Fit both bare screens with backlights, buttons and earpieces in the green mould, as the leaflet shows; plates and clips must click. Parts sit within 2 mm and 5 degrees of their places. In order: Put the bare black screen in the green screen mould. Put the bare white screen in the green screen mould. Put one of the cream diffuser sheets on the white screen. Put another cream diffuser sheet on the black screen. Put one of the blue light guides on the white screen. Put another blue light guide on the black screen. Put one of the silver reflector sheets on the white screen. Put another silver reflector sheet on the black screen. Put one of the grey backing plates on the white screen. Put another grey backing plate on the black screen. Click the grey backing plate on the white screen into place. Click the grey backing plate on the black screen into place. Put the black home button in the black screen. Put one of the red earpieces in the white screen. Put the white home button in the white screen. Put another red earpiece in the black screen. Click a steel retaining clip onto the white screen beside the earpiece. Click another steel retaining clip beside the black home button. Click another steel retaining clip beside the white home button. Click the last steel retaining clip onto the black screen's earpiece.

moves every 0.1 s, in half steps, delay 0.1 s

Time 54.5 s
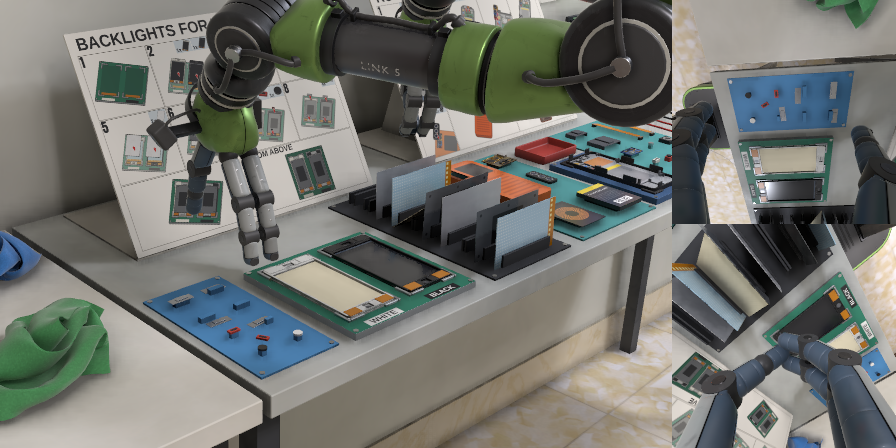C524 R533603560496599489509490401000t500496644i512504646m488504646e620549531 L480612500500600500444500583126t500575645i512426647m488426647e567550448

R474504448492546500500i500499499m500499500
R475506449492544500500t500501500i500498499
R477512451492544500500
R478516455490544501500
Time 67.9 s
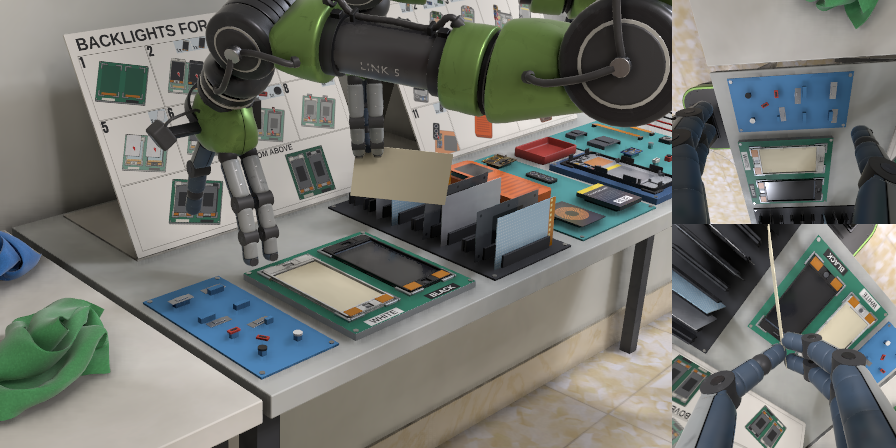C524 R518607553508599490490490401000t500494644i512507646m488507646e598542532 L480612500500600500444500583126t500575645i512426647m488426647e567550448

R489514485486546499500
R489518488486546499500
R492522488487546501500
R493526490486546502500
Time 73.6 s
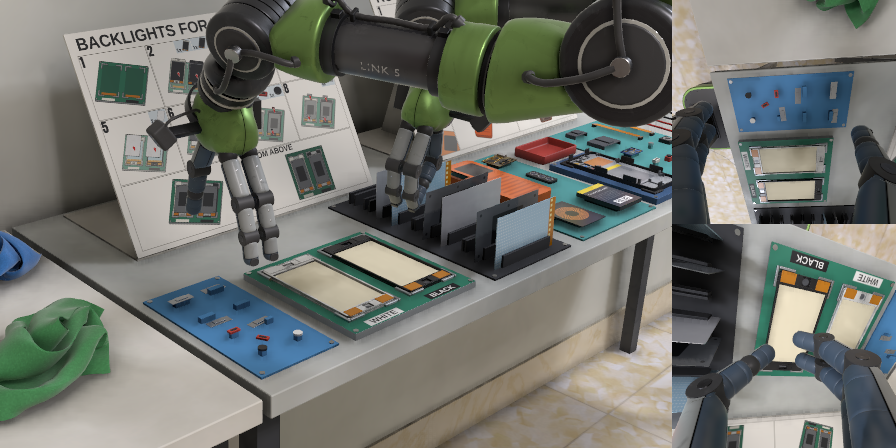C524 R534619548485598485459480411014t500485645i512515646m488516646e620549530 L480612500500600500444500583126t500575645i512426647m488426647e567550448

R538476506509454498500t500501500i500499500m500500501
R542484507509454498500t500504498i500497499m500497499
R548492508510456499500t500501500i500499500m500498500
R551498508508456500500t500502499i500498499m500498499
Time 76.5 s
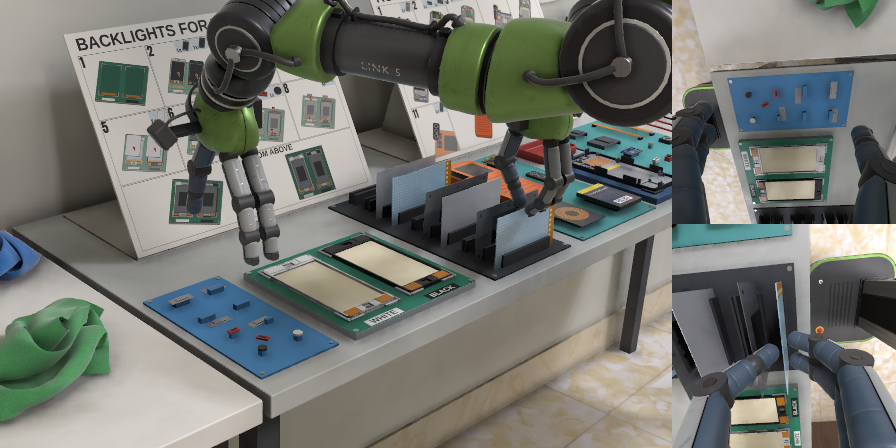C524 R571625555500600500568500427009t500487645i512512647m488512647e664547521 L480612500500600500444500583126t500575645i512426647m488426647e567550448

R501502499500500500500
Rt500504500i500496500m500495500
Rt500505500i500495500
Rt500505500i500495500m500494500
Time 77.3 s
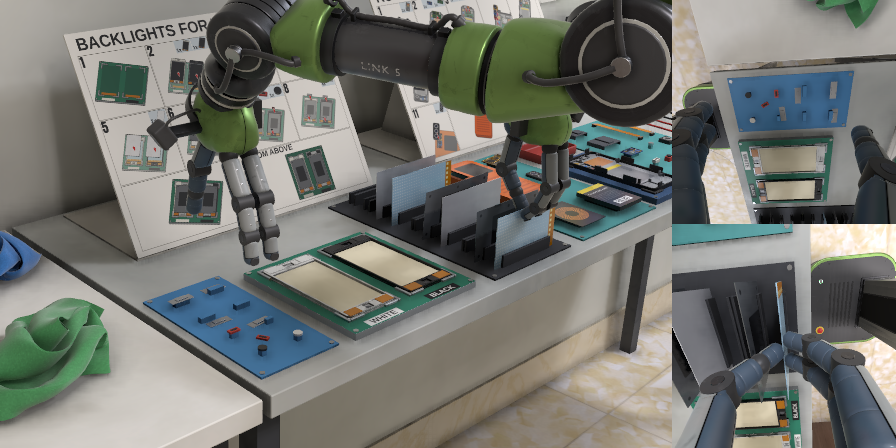C524 R571626554500600500568500427000t500492646i512507647m488507647e665547521 L480612500500600500444500583126t500575645i512426647m488426647e567550448

R500406500t500510495i500493497
R497386497500504500500i500493497m500492497
R478392488496514498500
R454416477492526500500
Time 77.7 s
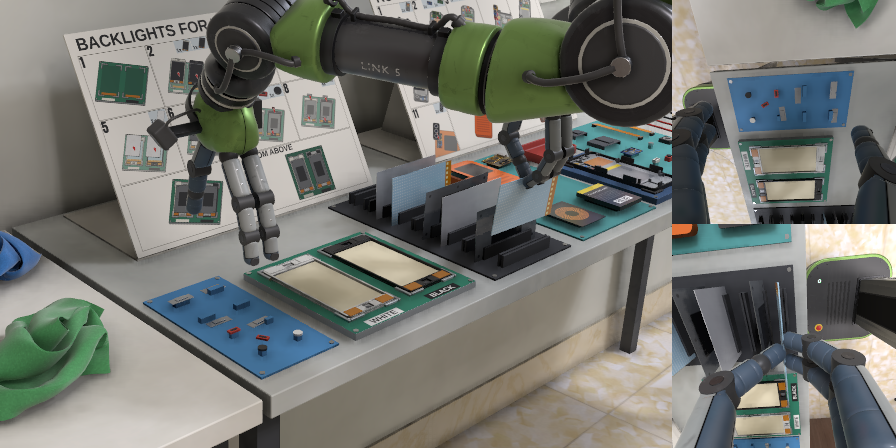C524 R571610554499600500567501426000t500493644i512507646m488506646e666547521 L480612500500600500444500583126t500575645i512426647m488426647e567550448

R430452469487536501500
R421478464486542499500
R417496463486544499500
R417502463486546499500
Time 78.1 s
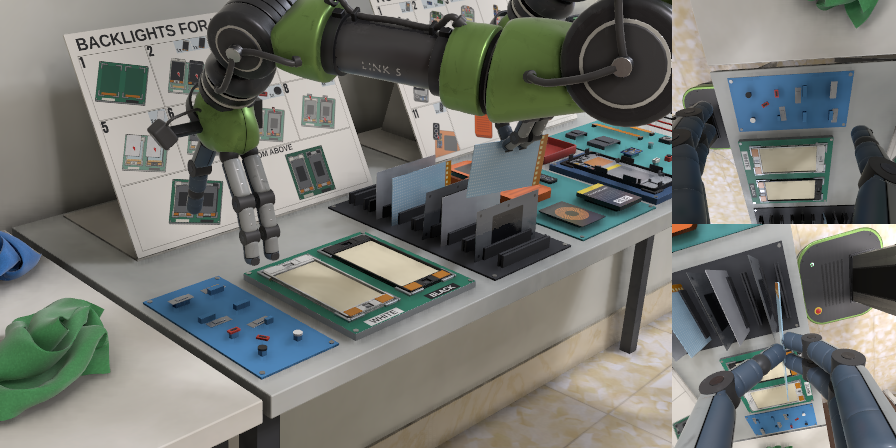C524 R560602549499600493551495414000t500493644i512507646m488506646e653550525 L480612500500600500444500583126t500575645i512426647m488426647e567550448

R419502463486546499500
R419502463484546501500
R419502463484544501500
R419502463486544502500
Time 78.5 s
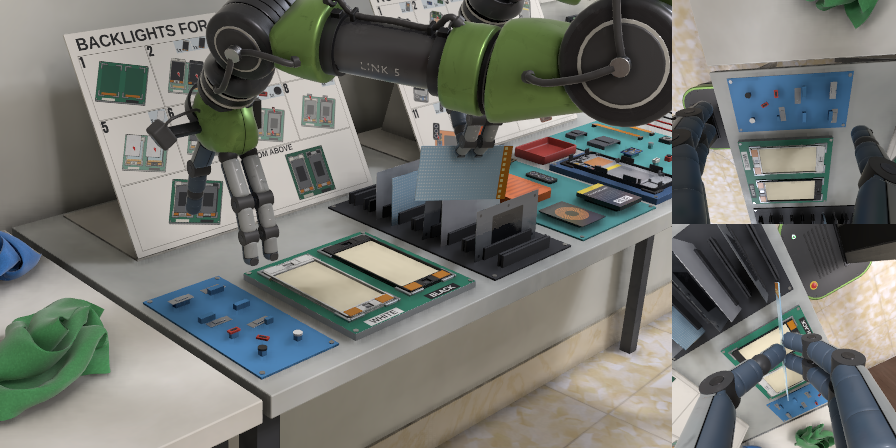C524 R546603543496599486526487404000t500493644i512507646m488506646e636551527 L480612500500600500444500583126t500575645i512426647m488426647e567550448

R419502463487544501500
R419502463487546501500
R418502461486546499500
R421502461484544501500
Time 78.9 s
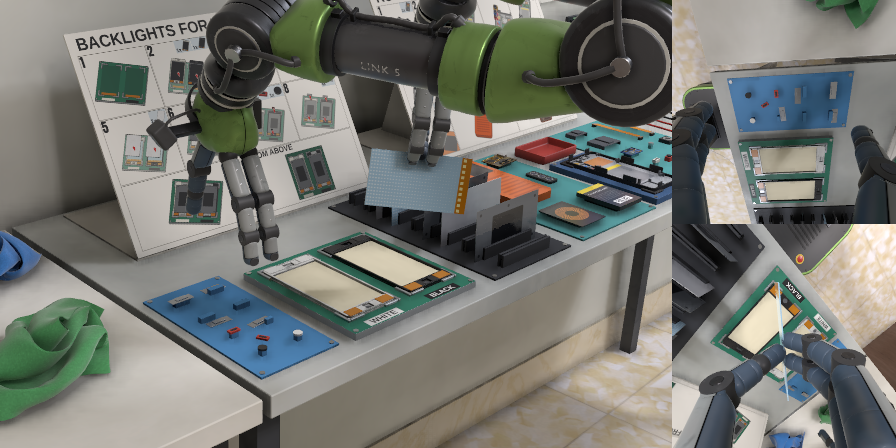C524 R531603536491597480500480402000t500493644i512507646m488506646e621549528 L480612500500600500444500583126t500575645i512426647m488426647e567550448

R422504463484544501500
R426508464486544502500
R435514468487544501500
R442522472487544501500
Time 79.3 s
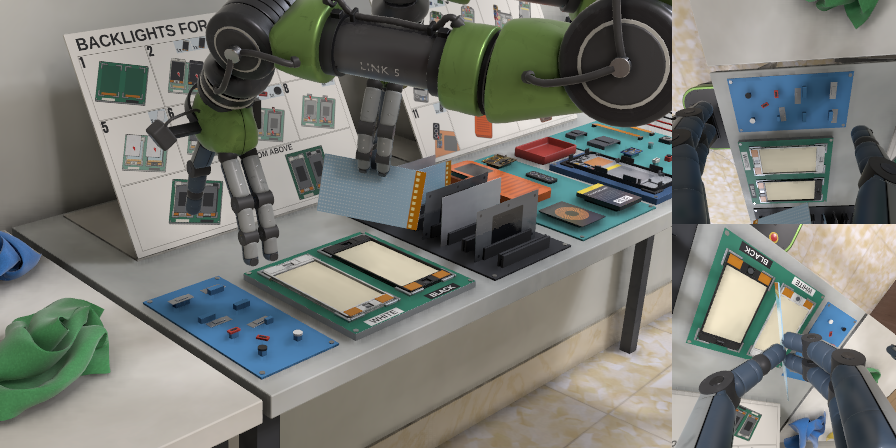C524 R517605530484595475475471408000t500493644i512507646m488506646e607545527 L480612500500600500444500583126t500575645i512426647m488426647e567550448

R451532477484546501500
R460542480484546501500
R471554486486546502500
R479560489487544501500t500508496i500492496
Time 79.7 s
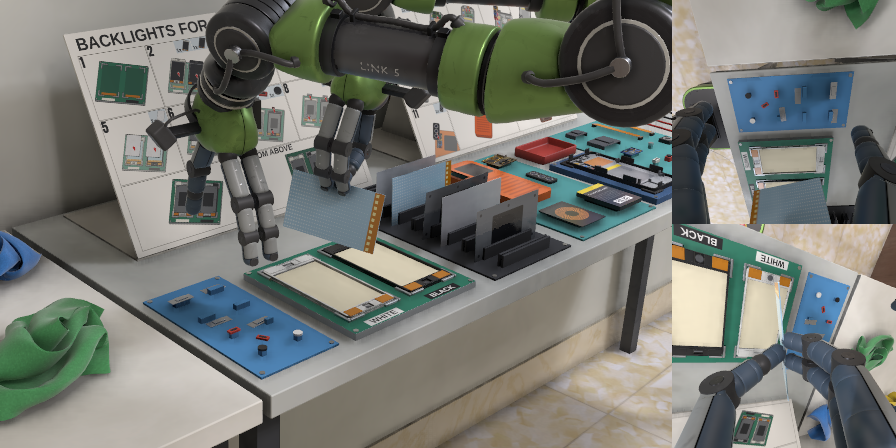C524 R508611526477593472451464420000t500493644i512507646m488506646e598542527 L480612500500600500444500583126t500575645i512426647m488426647e567550448

R489562494487540501500
R494556497490534501500
R499538499493522501500
hold
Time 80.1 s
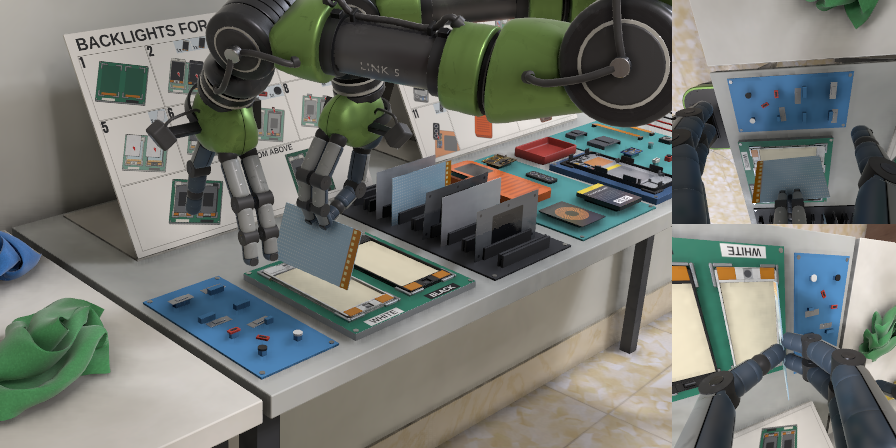C524 R506621525470591472435459436000t500493644i512506646m488506646e594540528 L480612500500600500444500583126t500575645i512426647m488426647e567550448

hold
hold
R504502499503500503500
R506504497505500506500
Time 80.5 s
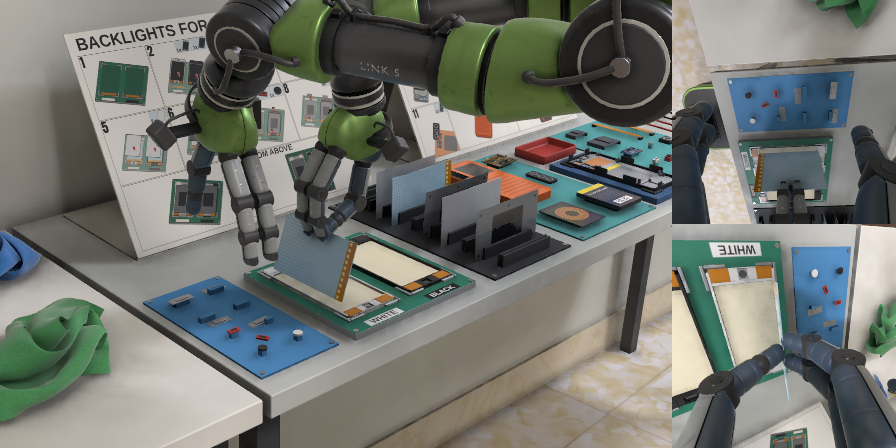C524 R505622525469591472433458438000t500493644i512506646m488506646e594540528 L480612500500600500444500583126t500575645i512426647m488426647e567550448

R507508496
R504510496
R504510499
R503506497
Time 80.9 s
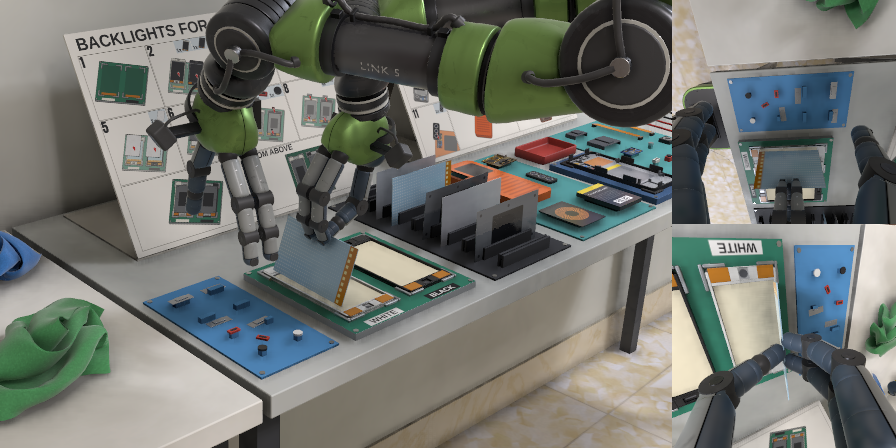C524 R506624524467591474434458437000t500493644i512506646m488506646e595541527 L480612500500600500444500583126t500575645i512426647m488426647e567550448

R503502497
hold
R501500499499500499500
R500500500t500506498i500495498m500494497
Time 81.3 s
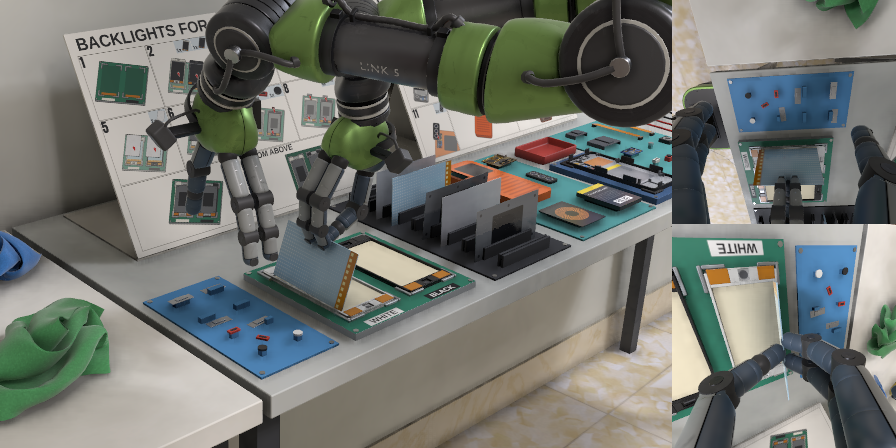C524 R506625524467591474434458437000t500493644i512506646m488506646e595540527 L480612500500600500444500583126t500575645i512426647m488426647e567550448

R501500499t500502499i500498499m500498499
R504498499501500501500t500499500i500501500m500501500
R511500506t500498500i500502500m500502500
R519504512t500497500i500503500m500503500
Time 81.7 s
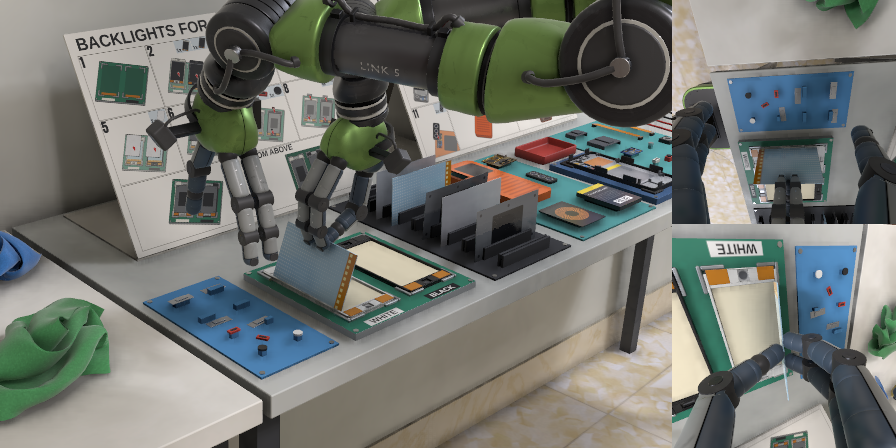C524 R506625524467591474434458438000t500491645i512508646m488507647e595541527 L480612500500600500444500583126t500575645i512426647m488426647e567550448

R525514518t500496500i500504500m500504500
R525522521t500488500i500512500m500513500
R523532519i500512500m500512500
R521538516t500492500
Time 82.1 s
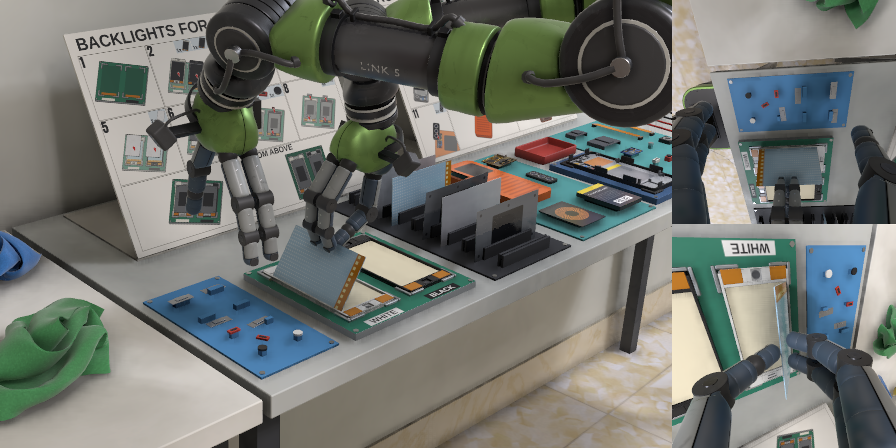C524 R509627527467591474434458437015t500483645i512515646m488515647e598542528 L480612500500600500444500583126t500575645i512426647m488426647e567550448

R515538511
R511534509t500498501m500502500
R508524506
R510514507
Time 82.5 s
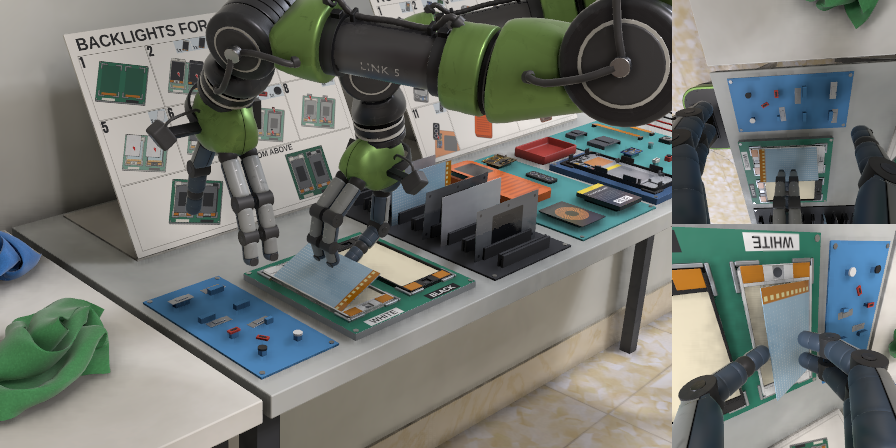C524 R511634529467591474434458437027t500477645i512522646m488521647e598542529 L480612500500600500444500583126t500575645i512426647m488426647e567550448

R511506506
R512500508501498501500
R510476507504488502500
R508450506508476500500t500505500i500497501m500496500
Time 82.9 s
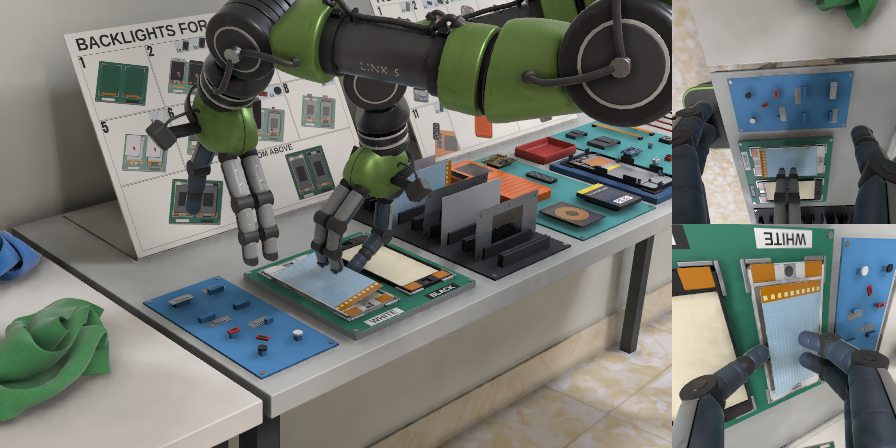C524 R513635530467591474435458437028t500477646i512522646m488522647e599542529 L480612500500600500444500583126t500575645i512426647m488426647e567550448

R505426506511464498500t500506500i500491501m500495500
R508420509514458498500t500506500i500496500m500495500
R509424516514456498500t500506500i500494500m500495500
R516436523514456498500t500504500m500495500
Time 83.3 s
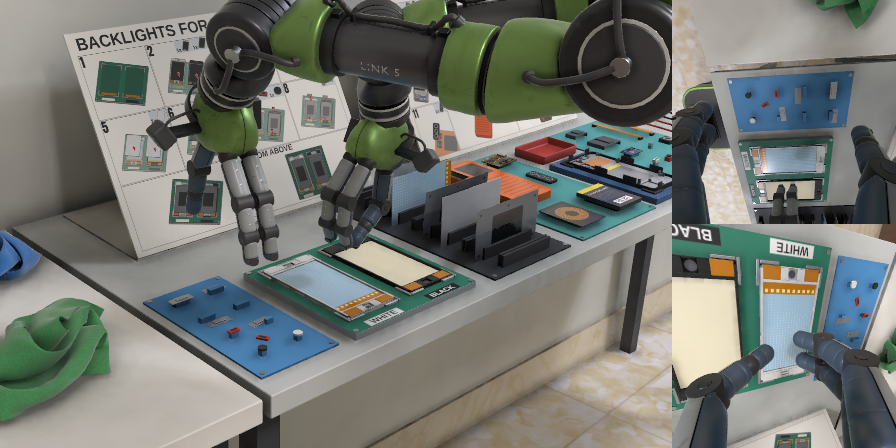C524 R514624531473593474449463422016t500483646i512516647m488517647e604545529 L480612500500600500444500583126t500575645i512426647m488426647e567550448

R520450533514454498500t500503498i500496499m500498499
R524464543513454499500t500501500i500498500m500498500
R526478555513454499500
R530488562514456498500
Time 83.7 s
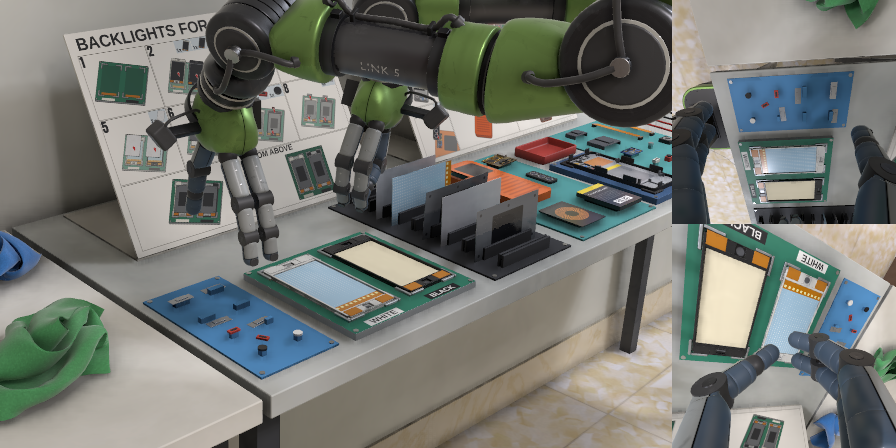C524 R517616537481595475472470409009t500487645i512513647m488514646e609546529 L480612500500600500444500583126t500575645i512426647m488426647e567550448

R534498569514456498500m500499500
R537504572516456499500
R537508575516456499500
R538510577516456499500
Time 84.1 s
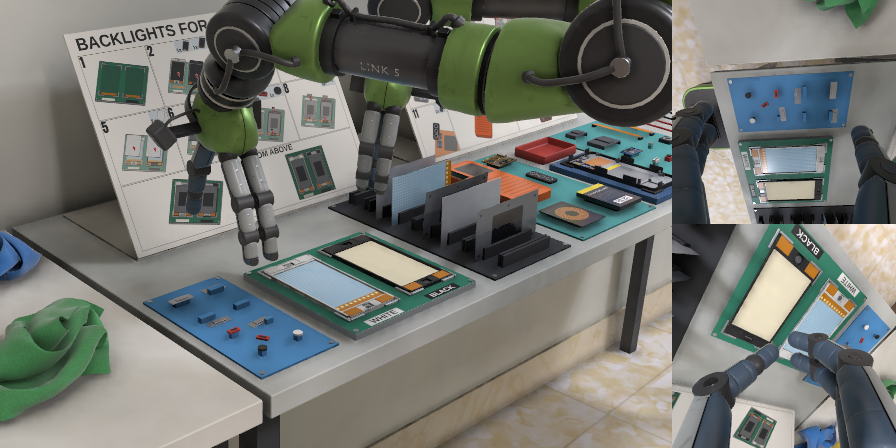C524 R522615549488597479496478402009t500487646i512512647m488513647e614548531 L480612500500600500444500583126t500575645i512426647m488426647e567550448

R538508577516456499500
R538510577514454498500
R537508575516454499500
R537510575514454498500
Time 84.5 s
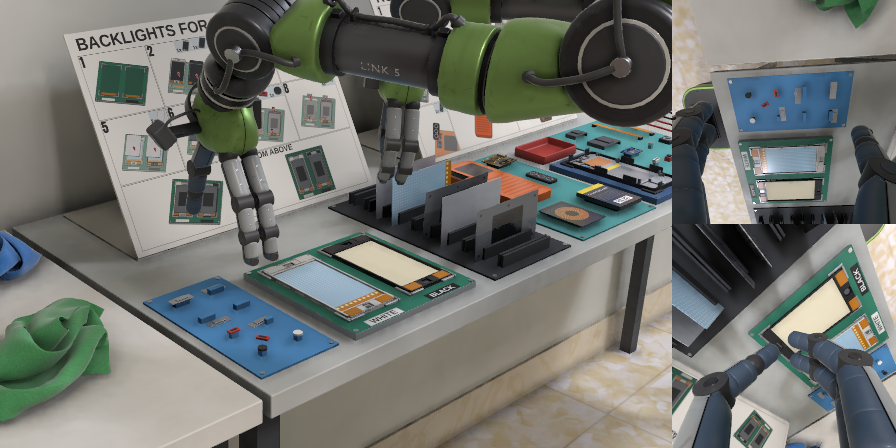C524 R528617562494599485522486404009t500487646i512512647m488513647e619549533 L480612500500600500444500583126t500575645i512426647m488426647e567550448

R537508575514456501500
R538508577514456501500
R539508575516456499500
R538508574516456499500
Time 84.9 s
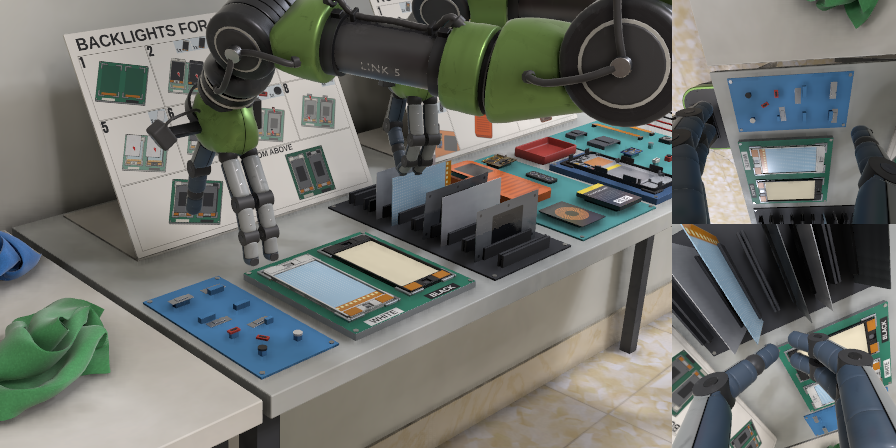C524 R535619575498600491547493412009t500487646i512512647m488513647e624550533 L480612500500600500444500583126t500575645i512426647m488426647e567550448

R534508566514460498500
R529506558511466500500
R518504538508478500500
hold
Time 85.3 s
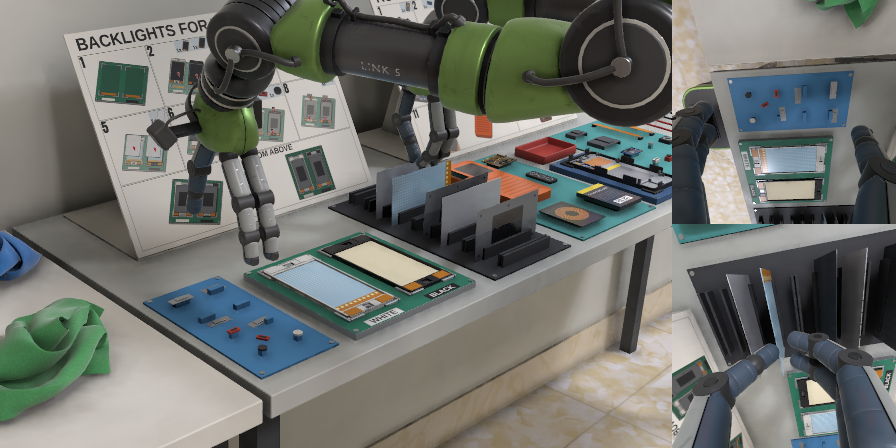C524 R540620587500600499566499425009t500487646i512512647m488513647e627550534 L480612500500600500444500583126t500575645i512426647m488426647e567550448

R504500504
hold
hold
R501510499
R500522497
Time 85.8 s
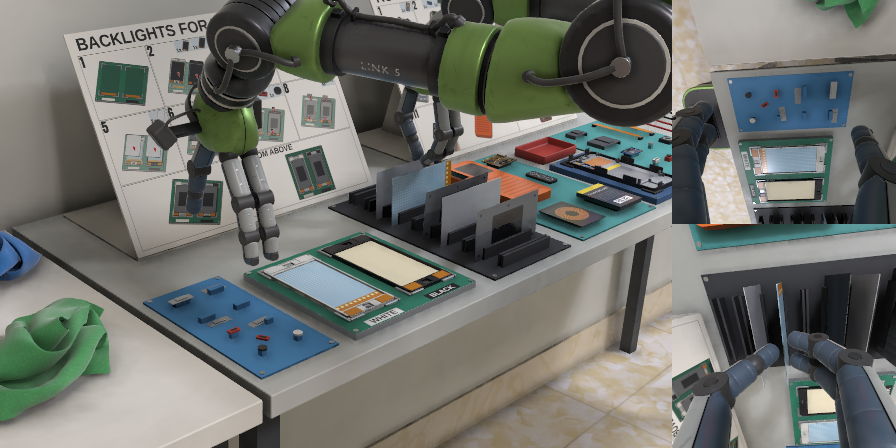C524 R541621588500600500568500427009t500487646i512512647m488513647e627550534 L480612500500600500444500583126t500575645i512426647m488426647e567550448

R500530497
R500528497
R501518499500498500500
hold
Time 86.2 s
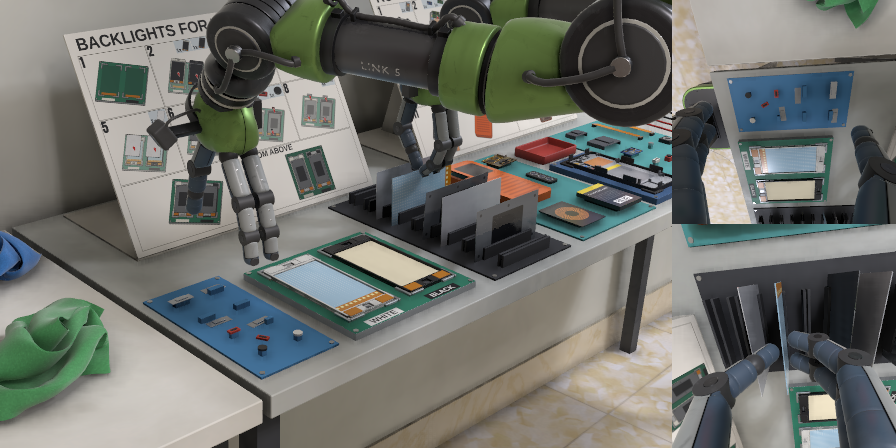C524 R540625588500600500568500427009t500487646i512512647m488513647e626550534 L480612500500600500444500583126t500575645i512426647m488426647e567550448

hold
Rt500505500i500495500m500496500
Rt500506500i500494500m500495500
Rt500506500i500494500m500495500
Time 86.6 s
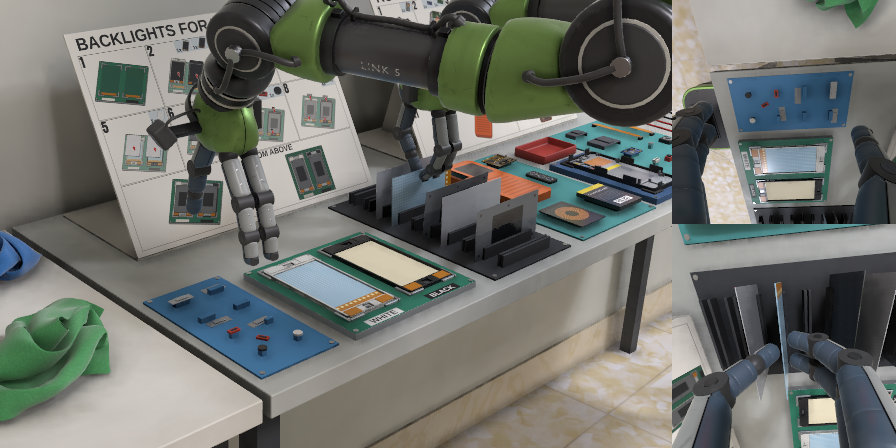C524 R540626588500600500568500427005t500489646i512510647m488511647e626550534 L480612500500600500444500583126t500575645i512426647m488426647e567550448

Rt500505500i500495500m500495500
Rt500502499i500497499m500499500
Rt500506497i500494497m500497498
Rt500510494i500492495m500494496
Rt500511494i500491495m500493496
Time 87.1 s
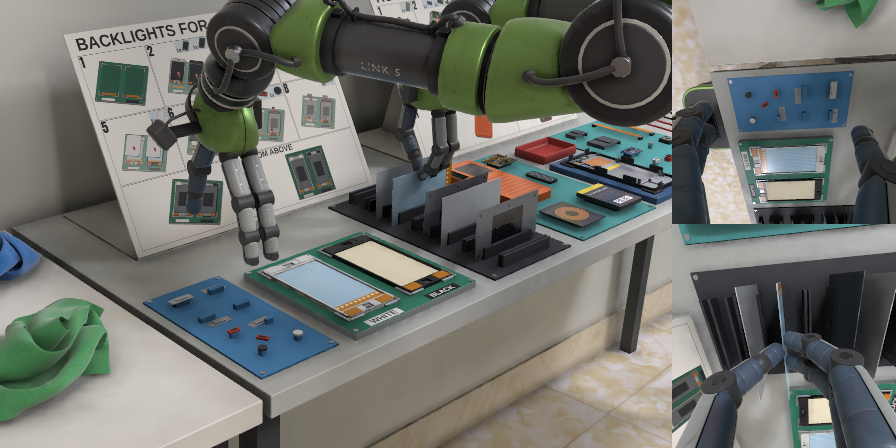C524 R540626588500600500568500427000t500493646i512507647m488507646e626550534 L480612500500600500444500583126t500575645i512426647m488426647e567550448

R500494500m500493497
R500472500
R500442500
R501408499t500509496i500490496
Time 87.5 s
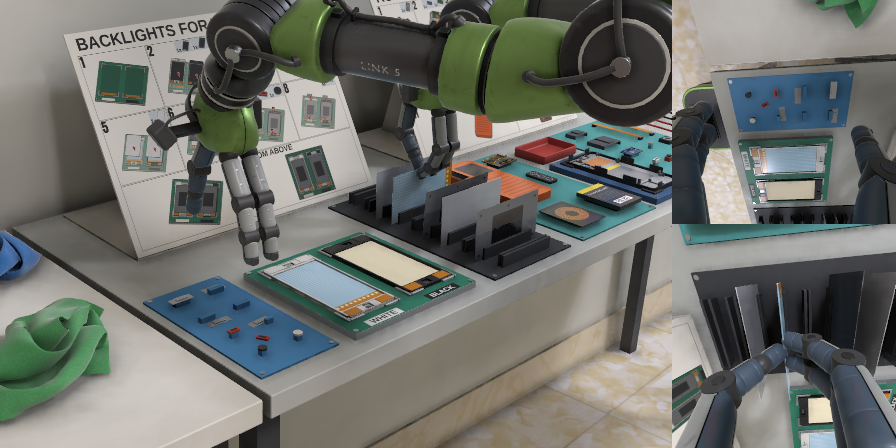C524 R540624588500600500568500427000t500494645i512507646m488507646e627550534 L480612500500600500444500583126t500575645i512426647m488426647e567550448

R502388496500504500500
R495392480497514500500
R489414461494528500500
R482448448492538500500
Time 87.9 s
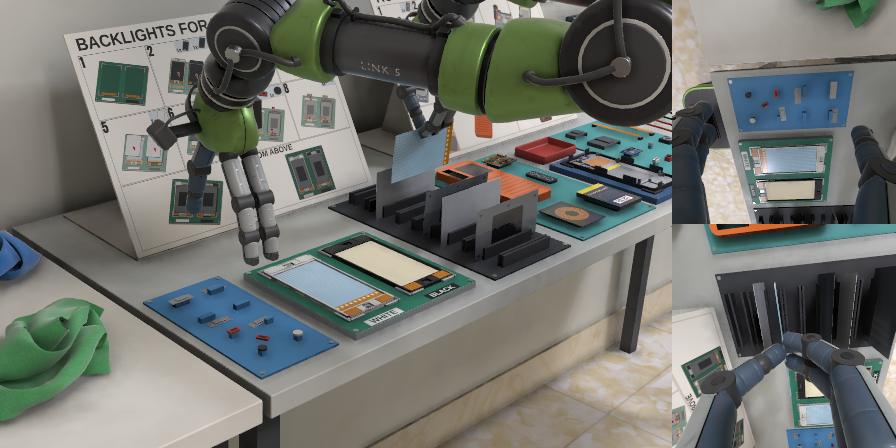C524 R540606586500600500565500424000t500494645i512506646m488507646e628550533 L480612500500600500444500583126t500575645i512426647m488426647e567550448

R480476443492544500500
R480494440492544500500
R478500438492546500500
R478500438492546500500
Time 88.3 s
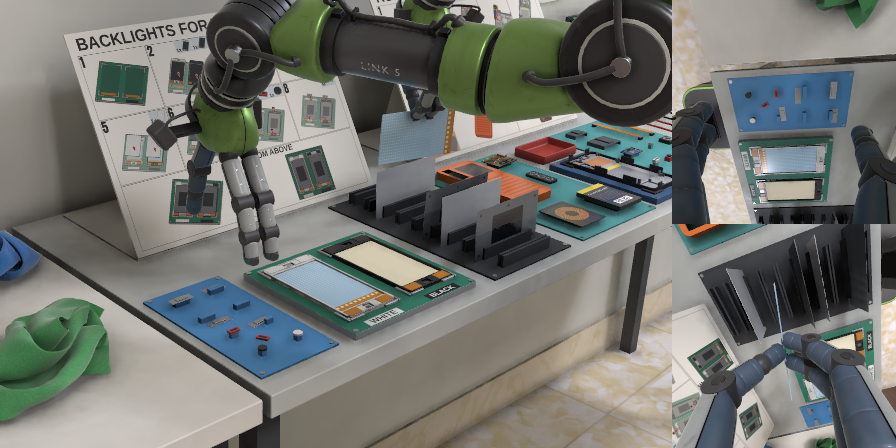C524 R536602577499600495544496410000t500494645i512506646m488507646e625550532 L480612500500600500444501583126t500575645i512426647m488426647e567550448

R478500438492546500500
R478502438492544500500
R478502438490544501500
R478502438490544501500
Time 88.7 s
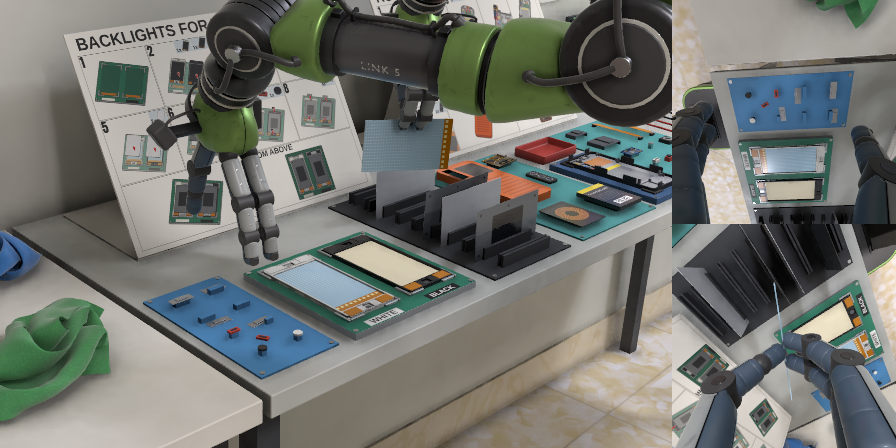C524 R532602566497600491519492402000t500494645i512506646m488507646e620549532 L480612500500600500444500583126t500575645i512426647m488426647e567550448

R481502438490546501500
R480502440492546500500
R481504441492546500500
R481508444492544500500
